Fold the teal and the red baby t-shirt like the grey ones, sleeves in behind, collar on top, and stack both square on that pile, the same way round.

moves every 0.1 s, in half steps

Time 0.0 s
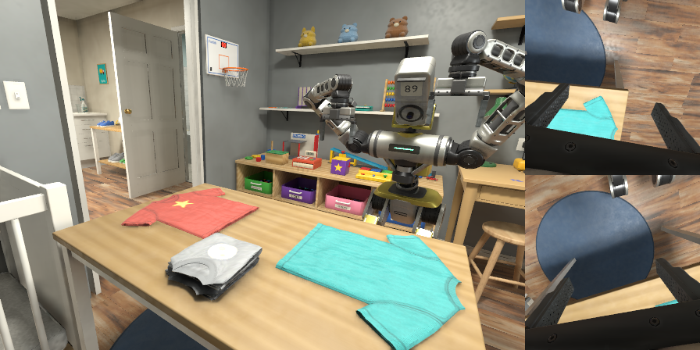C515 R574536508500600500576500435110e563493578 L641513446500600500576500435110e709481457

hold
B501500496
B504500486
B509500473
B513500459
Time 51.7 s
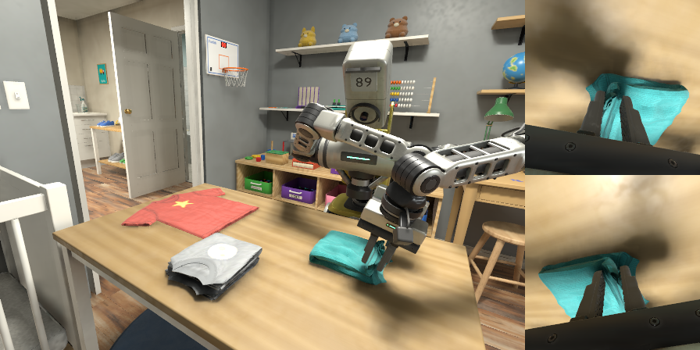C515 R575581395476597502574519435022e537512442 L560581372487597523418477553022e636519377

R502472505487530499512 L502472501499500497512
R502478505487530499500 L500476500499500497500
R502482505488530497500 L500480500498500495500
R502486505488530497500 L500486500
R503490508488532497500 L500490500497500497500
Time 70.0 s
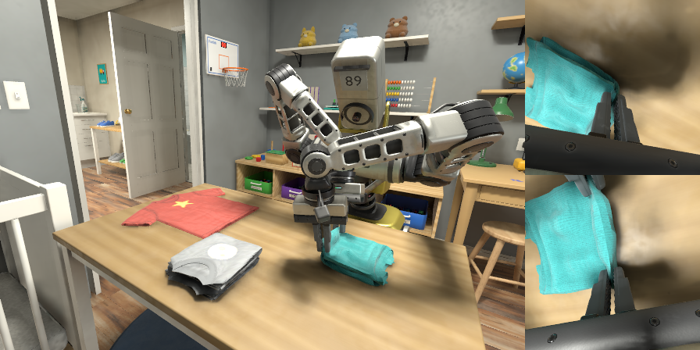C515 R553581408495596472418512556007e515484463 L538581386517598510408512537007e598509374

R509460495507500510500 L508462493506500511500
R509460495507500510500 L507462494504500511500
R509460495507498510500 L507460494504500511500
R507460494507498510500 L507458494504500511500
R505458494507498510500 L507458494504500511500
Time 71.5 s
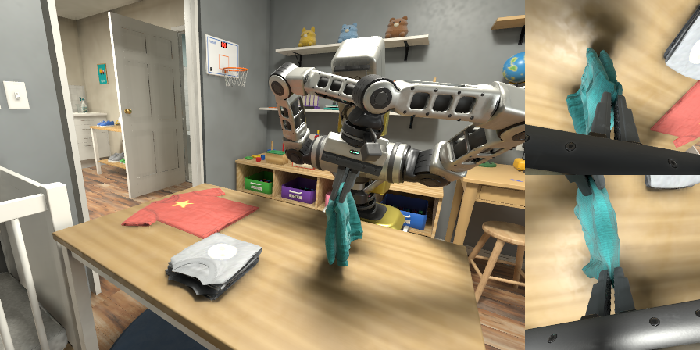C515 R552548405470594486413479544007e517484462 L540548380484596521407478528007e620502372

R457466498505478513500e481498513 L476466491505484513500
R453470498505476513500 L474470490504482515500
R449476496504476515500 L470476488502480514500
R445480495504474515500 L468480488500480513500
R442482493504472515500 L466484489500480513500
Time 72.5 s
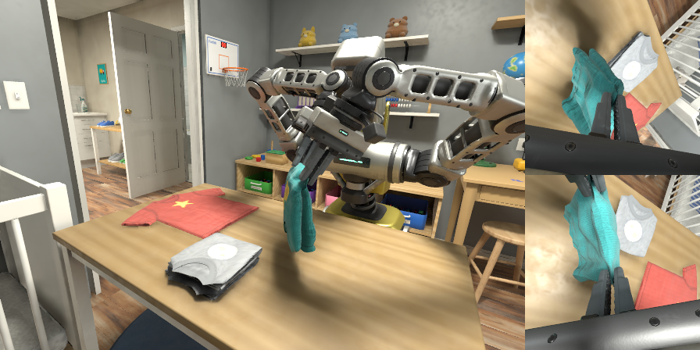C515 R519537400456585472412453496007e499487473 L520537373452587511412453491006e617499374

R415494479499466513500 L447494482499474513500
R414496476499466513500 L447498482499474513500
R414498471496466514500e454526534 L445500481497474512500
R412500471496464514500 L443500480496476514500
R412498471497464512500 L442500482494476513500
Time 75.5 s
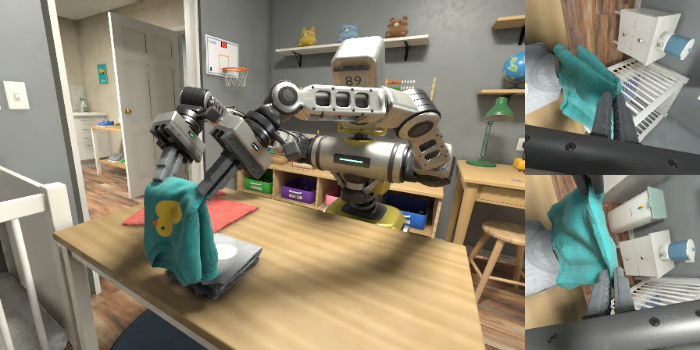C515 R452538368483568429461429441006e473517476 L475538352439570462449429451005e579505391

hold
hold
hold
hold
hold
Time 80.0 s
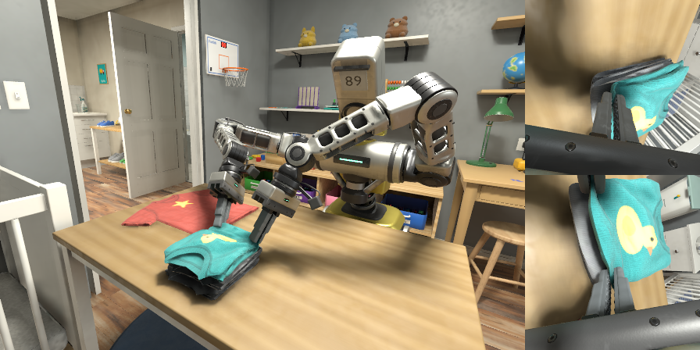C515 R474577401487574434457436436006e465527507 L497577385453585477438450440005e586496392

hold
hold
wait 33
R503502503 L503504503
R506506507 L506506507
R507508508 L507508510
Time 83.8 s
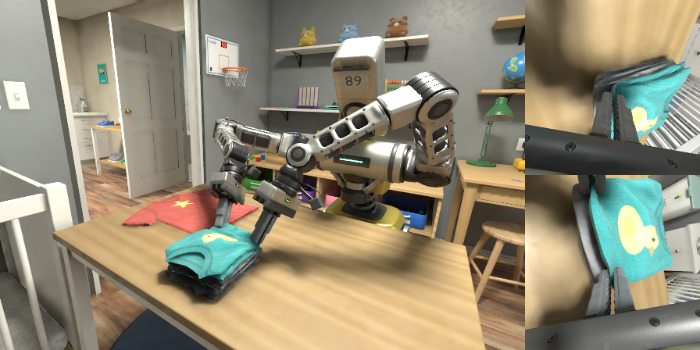C515 R475578402487574434457436436007e465527507 L498577386453585477438450440006e586496392

R507508508 L507508510
L506508507
hold
hold
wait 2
R501500503500500500505 L501502503501500498510
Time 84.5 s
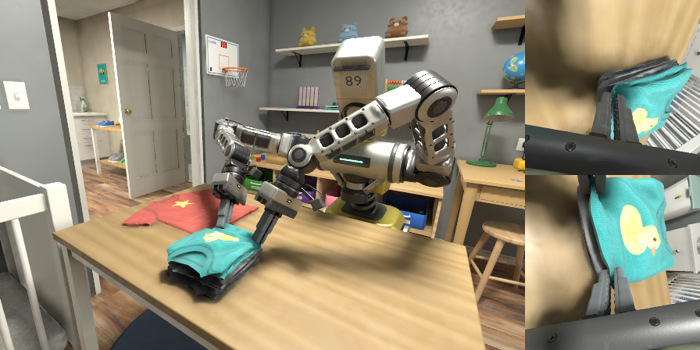C515 R476578402487574434458436436007e465528508 L498578387453585477438450440006e586495393

R501496503500500500515 L503498503501500498516
R500494500 L503496503
R501492503 L501492503
R511492514 L509492515
R519492526 L518492528
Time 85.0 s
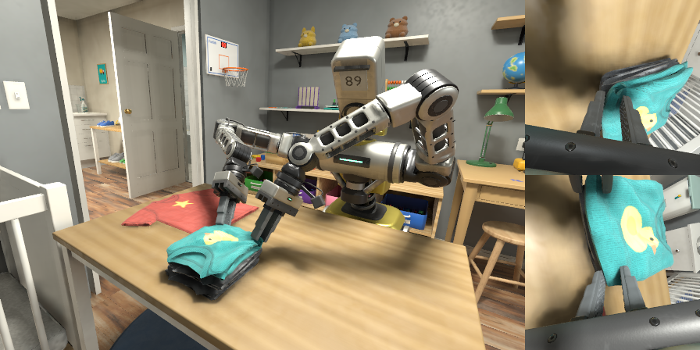C515 R477577404487574434457436436022e465528509 L499577388454586477438450440022e587494394

R523490532 L522492534
R521492532 L521494532
R513496519 L513496519
hold
R500500500
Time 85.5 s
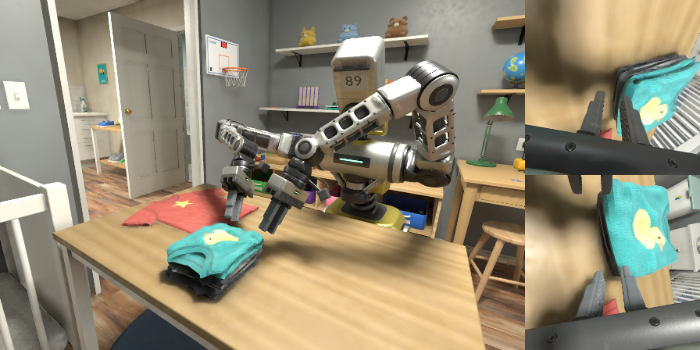C515 R481575410487574434458435436022e466529515 L504575395454586477438450440022e589489398

hold
R499500502500500500503 L503498499498502499503
R495496506505502498500 L509492500497510492500
R491490514512504497500 L513486500494520484500
R489484515515506496500 L516484499493524481500
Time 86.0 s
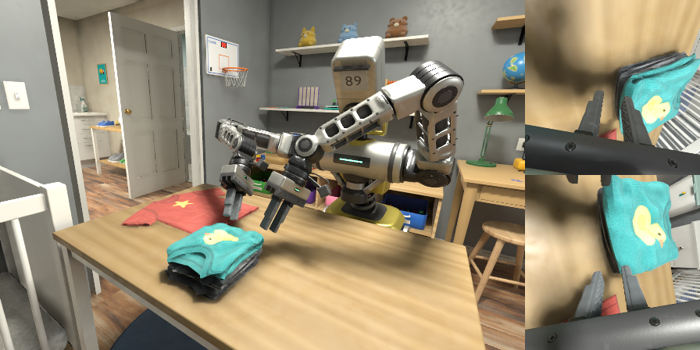C515 R480574412487577437456439434025e466528515 L505574395457588478430453446025e590490395

R488484516515506496500 L519484498491524481500
R490486517515506496500 L519484498491524481500
R490486517515504496504 L519484498491524481504
R490486517515504496500 L519484498491524481500
R490486517514506498500 L517484497491524481500
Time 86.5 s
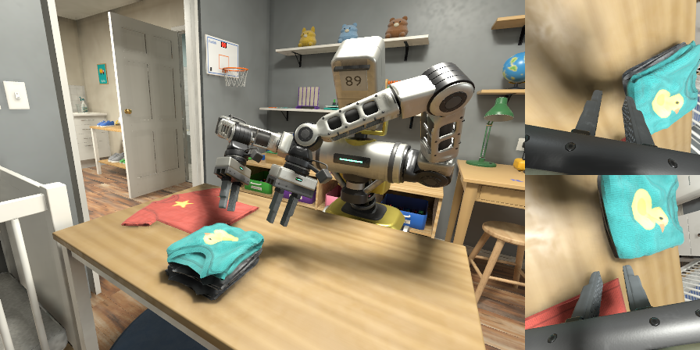C515 R477570416487585449450450429029e467525514 L510569394469593479413463467029e593492391

R490486517514506498500e504482495 L519484498491526481500
R489486515515504496500e504482491 L519484498491526481500
R487492509515504496500e502484490 L514488493494530484500
R484496506513504495500 L507496490495534487500
R483498503515502496500 L506498487496536489500
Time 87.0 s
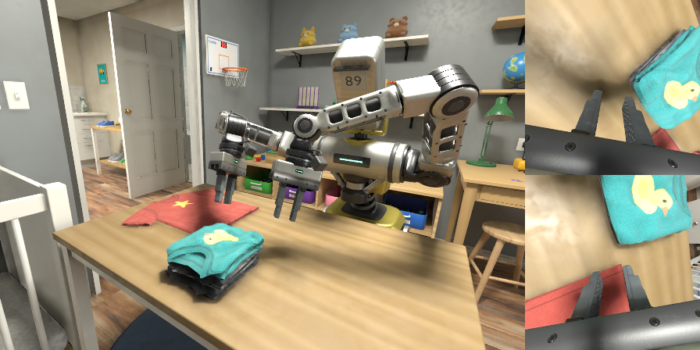C515 R474568420489592462446462425029e467521512 L514566392478596480403477495029e594493389

R484498501515502496500 L507498490498536490500
R484498501515502496500 L508498488499536488500
R485498504513502495500 L508498488496536489500
R485498504513502495500 L508498488496536489500
R484498501515502496500 L508496488498536490500
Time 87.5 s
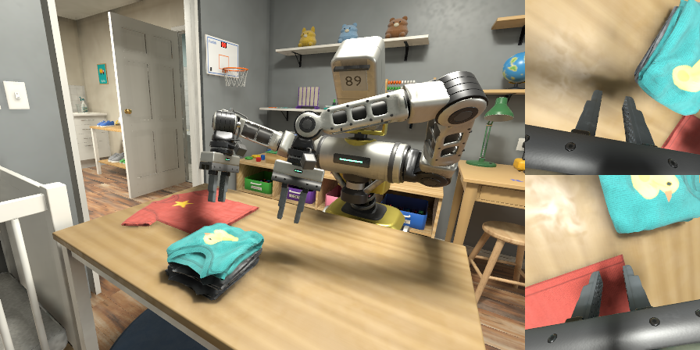C515 R469567420492596474443475422029e468518506 L516565389482597484405487529029e595497384

R484498501515502496500 L506496487499536488500
R483496503515502496500 L508498488497538488500
R483496503515504496500 L508498488496538489500
R486498502513502495500 L508498488498536490500
R483498503513502495500 L509496486498536490500
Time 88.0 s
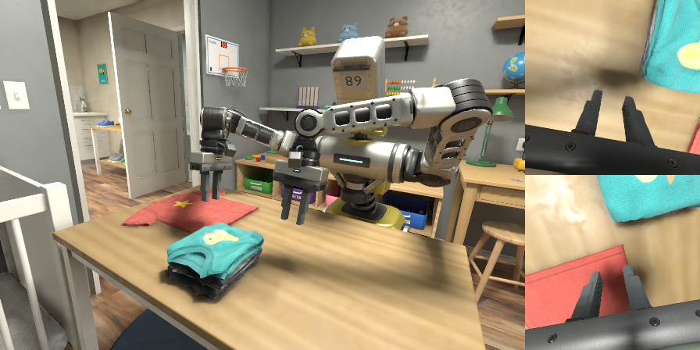C515 R465566421496599487440487421029e468517499 L518565386486598487418496557029e596500381

R483498503515502496500 L508496488497536488500
R484496501515502496500 L508498488496536489500
R486496502513502495500 L508498488498536490500
R492498503508502497500 L506498487500538491500e502506496
R497500501 L502500490501538494500
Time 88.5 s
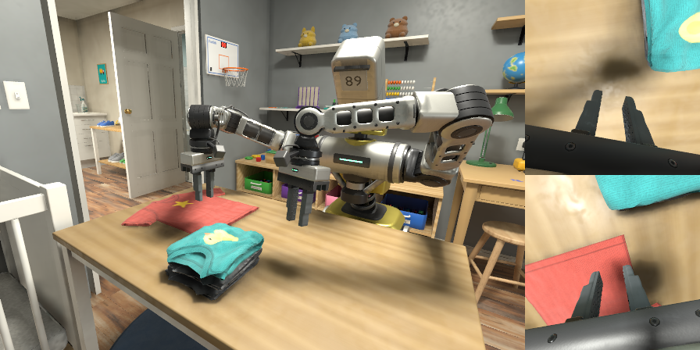C515 R461565422500600500439500421029e469516493 L520564383492599489445504583029e596503379

L502502492500538496500
L502502490502538496500
L502500490502538496500
L504502491502538496500
L503502493502538496500
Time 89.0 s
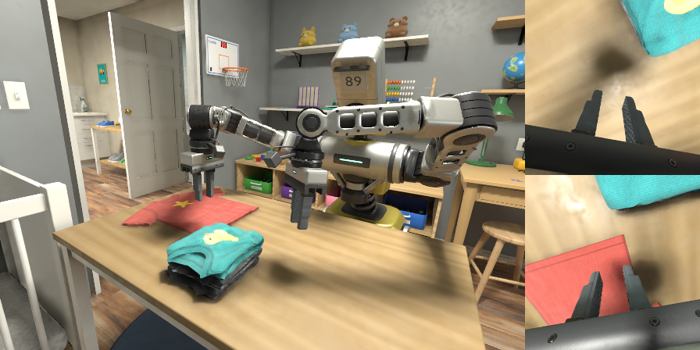C515 R461565422500600500439500421029e469516493 L521564380493599493474505596029e596506376

L502502492502536496500
L502502490502536496500
L502500490502538496500
L502500490500538496500
L504502491500538496500
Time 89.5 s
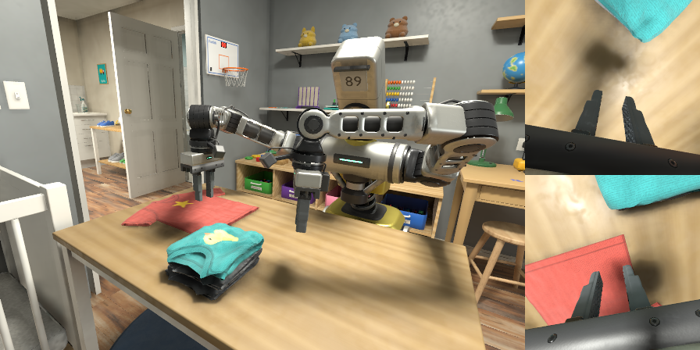C515 R461565422500600500439500421029e469516493 L522565378495600497513504599029e596510374

L504502491502538496500
L504502491503538495500
L502502490503538495500
L502502492502538496500
L502500490502538496500
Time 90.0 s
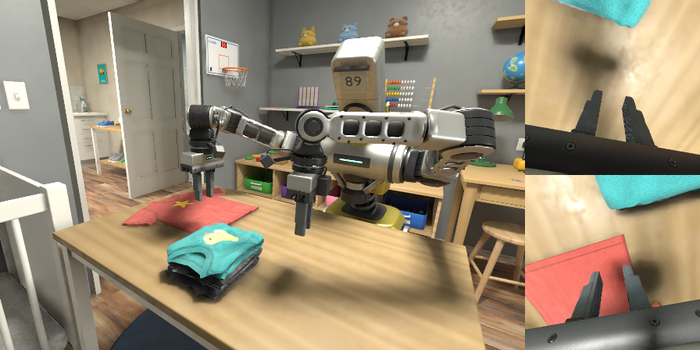C515 R461565422500600500439500421029e469516493 L522565375498600499544501590029e595513373

L504500491500536496500
L503502495499522497500e497498501
hold
hold
hold
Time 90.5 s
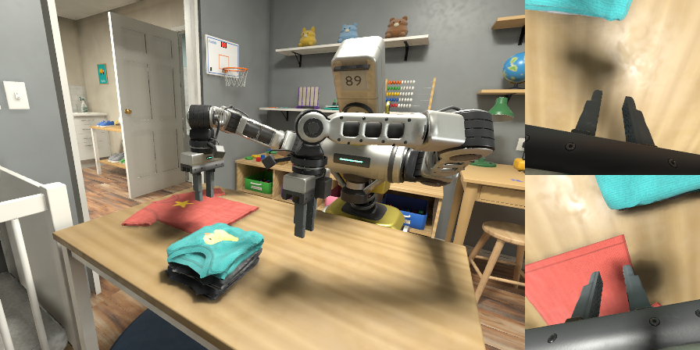C515 R461565422500600500439500421029e469516493 L523565374500600500561500579029e595513373

B499500497
B495500489
B490500478
L499498502 B485500465
R498500504 B481501454
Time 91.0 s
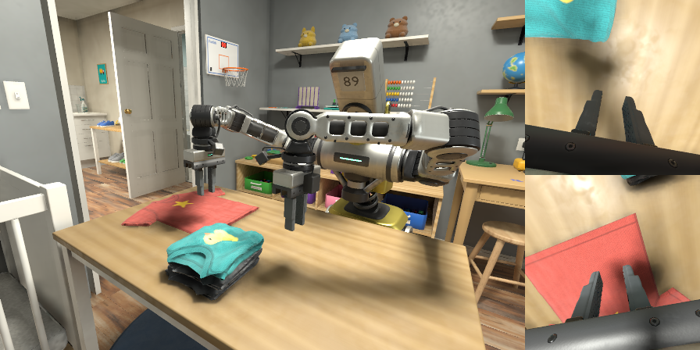C515 R460565436500600500433500426029e473516503 L518565383500600500567500574029e591513376

L498500504 B477501445
B474502437
B471502430
B469502426
L500498500500502500500 B467502423
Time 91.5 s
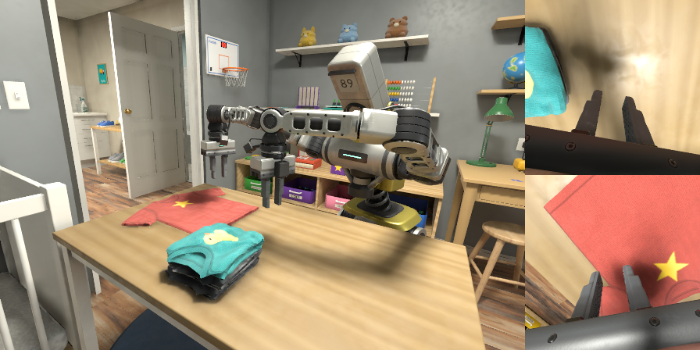C515 R463565476500600500418500443029e492516541 L508565412500600500582500557029e576513389

B467502422
R502498501 B468503423
B470503427
R500500500 B472502432
B474501439
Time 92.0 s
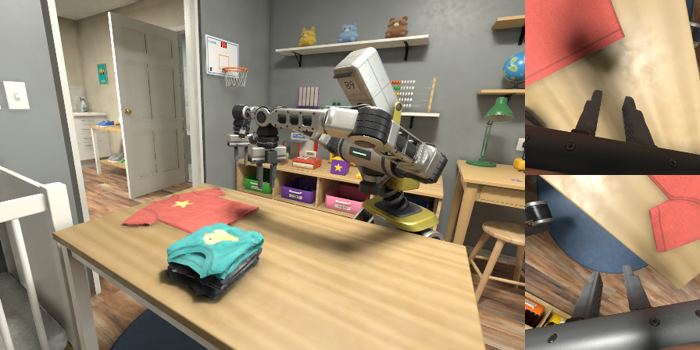C515 R482565526500600499404500470029e526516578 L505565452500600500596500529029e564513408

B478501447
R499500497 B482501456
B486500467
B491500479
R501500498 L501500498 B497500491
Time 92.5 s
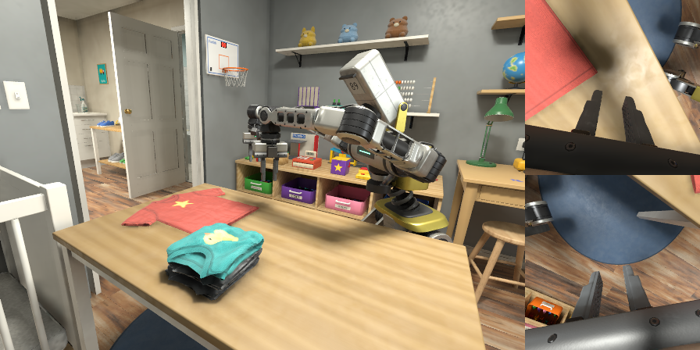C515 R494565546500600499401500483029e548516593 L508565469500600499599500516029e560513420

R500500496 L500502496 B501500493
L499502497500498500500 B503500486
R499500502 B504500473
L499500502 B505500461
B506500450
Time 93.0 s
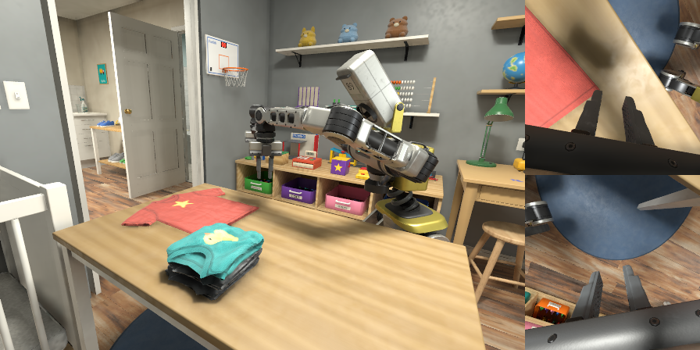C515 R497565557500600500400500492029e553516598 L503565479500600500600500508029e553513424

R501500503 L499500502 B508499441
R501500503 B509499434
L501500503 B510499429
B511500425
B511499422
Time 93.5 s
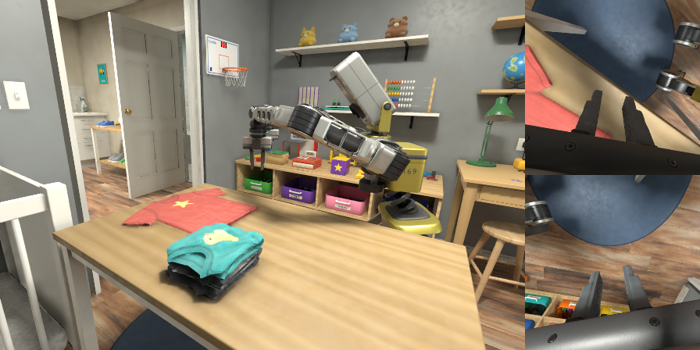C515 R511565589500600500402500518029e575516613 L497565512500600499598500482029e531513445

B511499422
R502500501 B511499424
B510500428
R500500500 B509500433
B508499440
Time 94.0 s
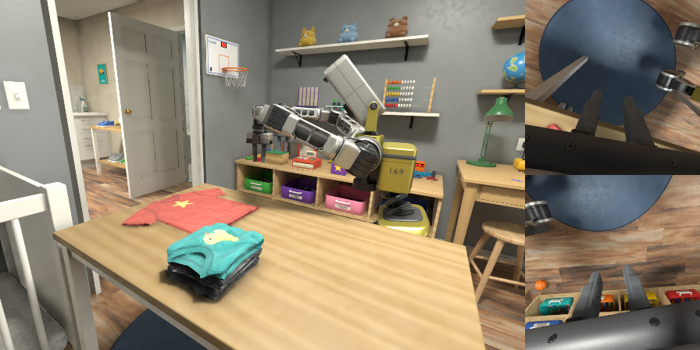C515 R534565617500600500410500544029e603516623 L499565547500600499590500456029e514513474

B507499449
R498500499 B506500459
L498500499 B505500470
B503500481
R498500499 L498500499501500498500 B502500493
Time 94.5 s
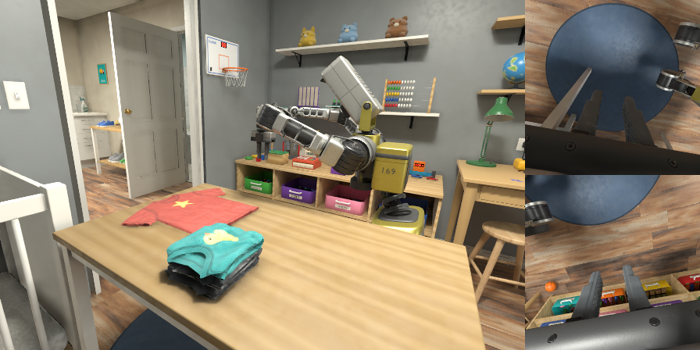C515 R546565627500600500416500555029e617516625 L503565562500600499584500445029e508513490

L499500497 B507500499
L499500497 B519500501
B533500500
B544500500
B553500500
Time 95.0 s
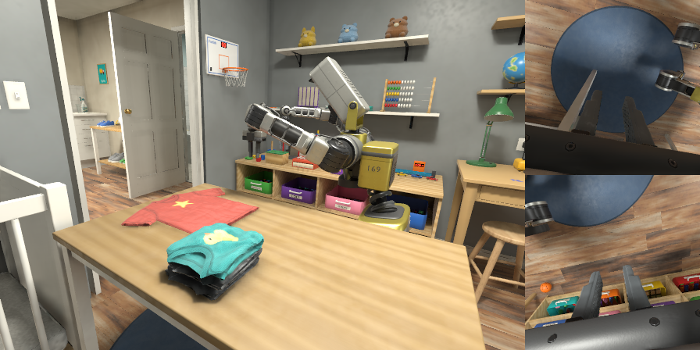C515 R533565635500600500416500555029e607516631 L490565569500600500584500446029e497513496

B560500500
B563500500
B563500500
B561500500
B556500500
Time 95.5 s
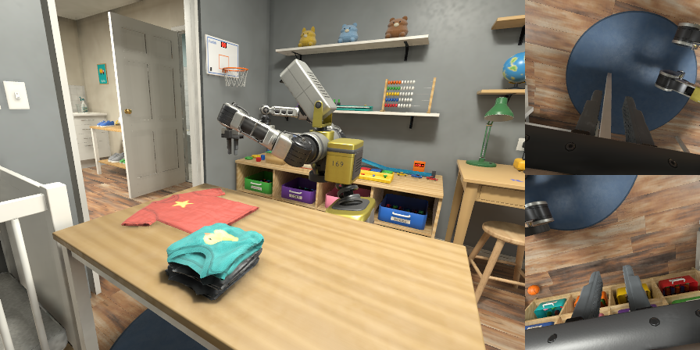C515 R504565653500600500416500555029e579516650 L462565588500600500584500446029e470513514

B548500501
B538500501
B526500500
B513500499
B503500502
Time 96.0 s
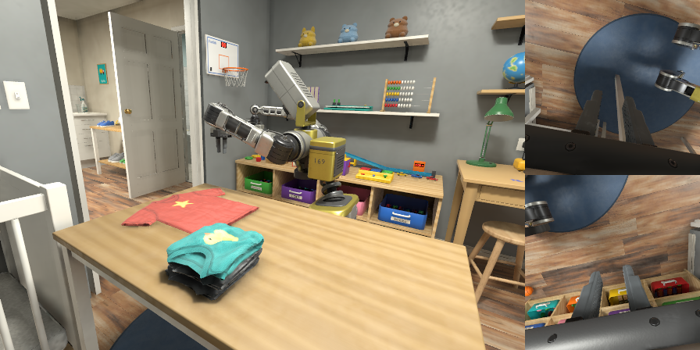C515 R491565662500600500416500555029e563516660 L449565596500600500584499446029e454513524

B500500507
B501500514
B503500521
R498500499 L498500499 B505500527
B506500534
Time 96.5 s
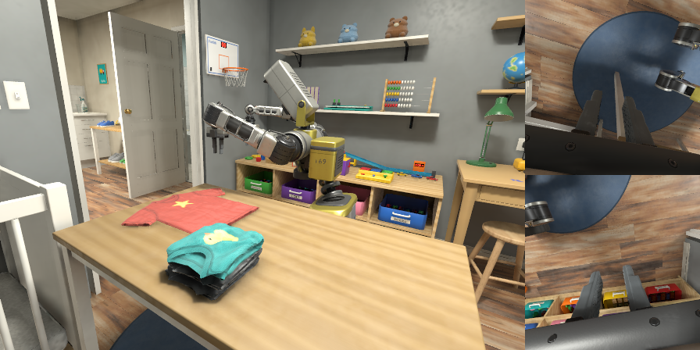C515 R482565657500600500412500548029e555516660 L444565589500600500588500452029e454513518

R498502499 L498500499 B506500540
B507501547
L501500498 B508501552
R498500499 B508500558
B508500562
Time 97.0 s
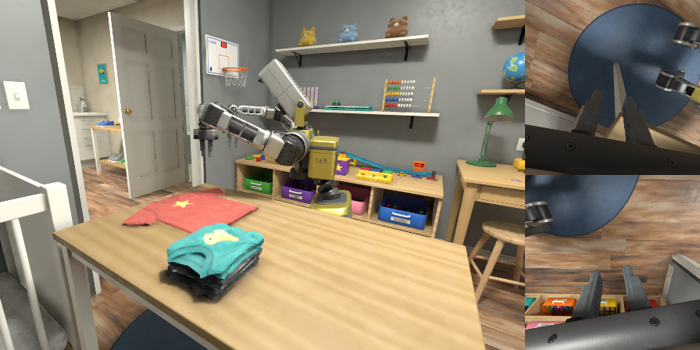C515 R456565642500600500405500531029e530516659 L433565567500600500595500470029e456513501

B509501567
L498500499 B510501571
R499500497 B511501575
B511500578
L501500498 B511501580
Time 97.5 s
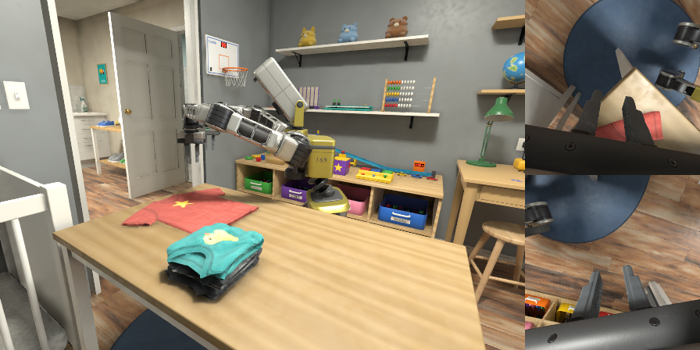C515 R427565612500600500400500503029e493516649 L425565534500600500600500497029e465513478

B512501582
B512501584
R500500500500498500500 B512501585
B512501585
B512501585
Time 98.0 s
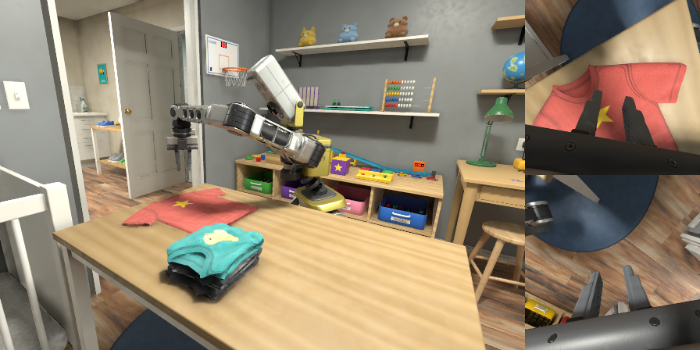C515 R404565569500600500404500471029e456516626 L427565494500600500596500529029e483513454

B512501584
B511501582
B511501580
B511500578
B511500575
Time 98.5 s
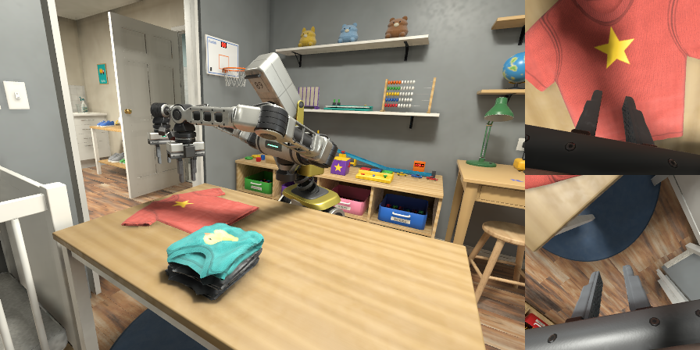C515 R397565524500600500418500443029e428516593 L441565459500600500583500556029e506513437

B510501572
B509501568
L500500500 B509501563
R499500502 B508500558
B508500552
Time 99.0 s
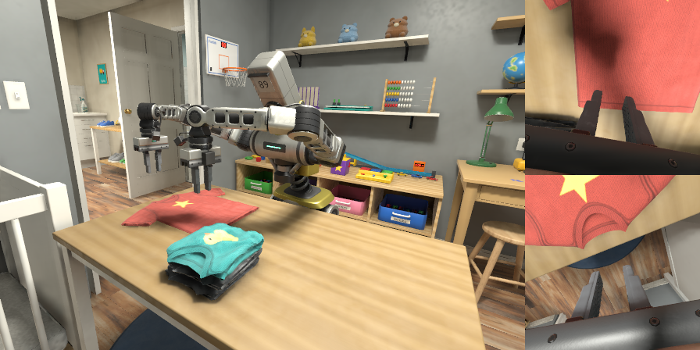C515 R400565488500600500434500425029e414516561 L458565436500600500567500574029e528513430

L499500502 B507500547
B506500541
R499500502 B505500535
B504500528
B503500521
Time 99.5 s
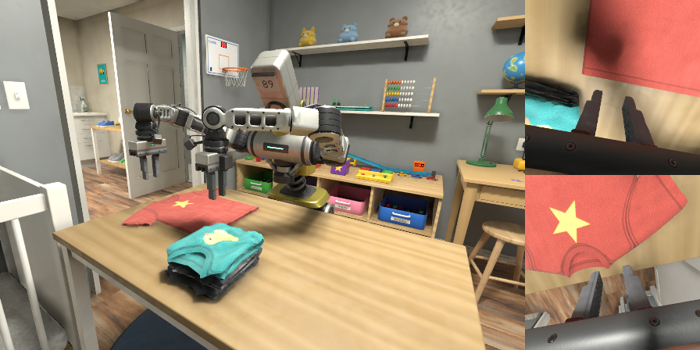C515 R406565469500600500444500417029e410516541 L471565425500600500556500583029e542513428

B502500515
R499500502500502500500 L497500501 B501500508
hold
hold
hold
hold
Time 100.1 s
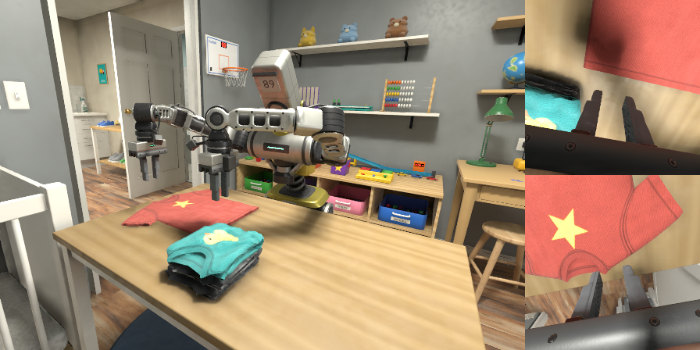C515 R407565466500600500445500416029e409516538 L472565423500600500555500584029e544513428

R497528501500500500503 L495528502500500500503
R495556502 L489556506500502500500
R490568502500502500500 L484568506
R492566503 L486566507
R494566504 L486566507499502502500
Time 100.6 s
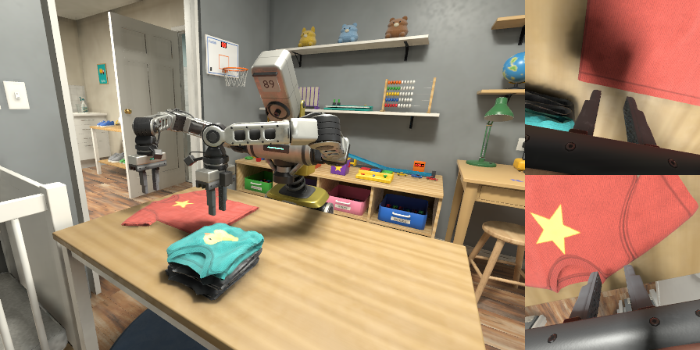C515 R406576466500600500444500417032e407521538 L470576424500600500555500583032e541519427

R495564502 L487564505
R496546500500502500500 L492546503
R497528501 L497528501
R500520500 L500520500
R500518500 L500518500
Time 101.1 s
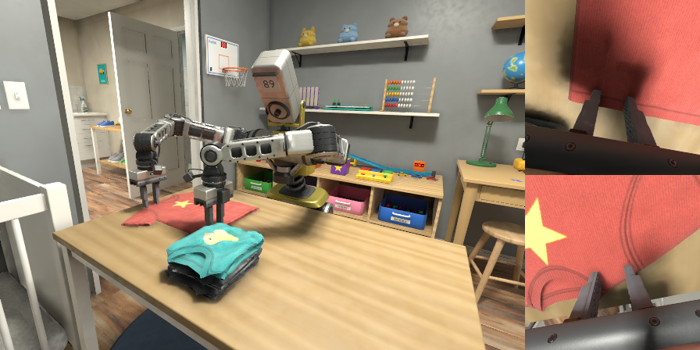C515 R405590467500600500444500417032e406526538 L468590425500600500556500583032e539525426

R500512500 L500512500
hold
hold
R500502500500500500494 L500504500501500498494
hold
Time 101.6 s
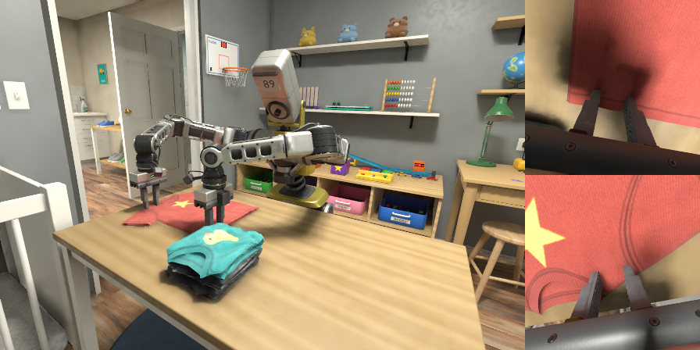C515 R405591467500600500444500417026e406526538 L468591425500600500556500583027e539525426

hold
hold
R500502500500500500494 L500504500500500500494
hold
hold
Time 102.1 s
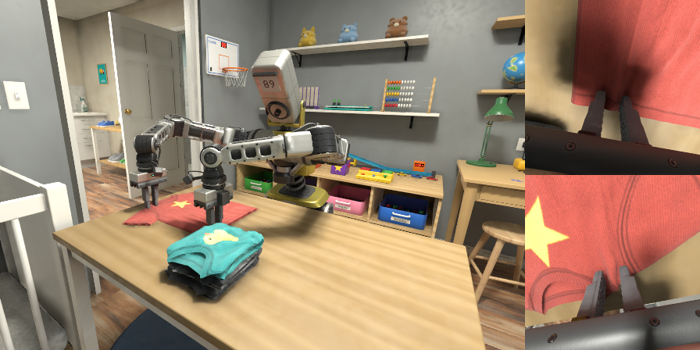C515 R405591467500600500444500417020e406526538 L468591425500600500556500583020e539525426

R500504500500500500495 L502504501500500500495
hold
hold
hold
R500502500500500500495 L500504500501500498495
hold
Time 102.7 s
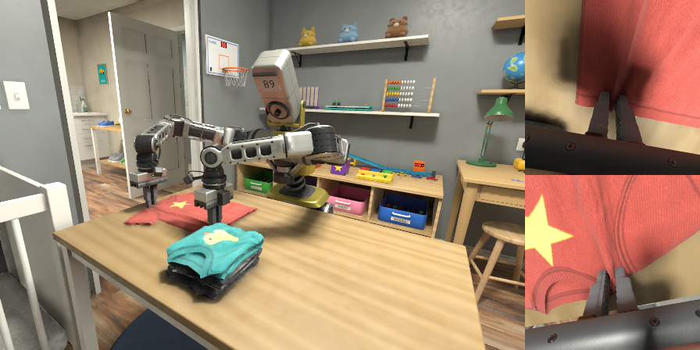C515 R405591467500600500444500417011e406526538 L468591425500600500556500583011e539525426

hold
hold
R498504499500500500496 L500504500500500500496
hold
R500502500500500500503
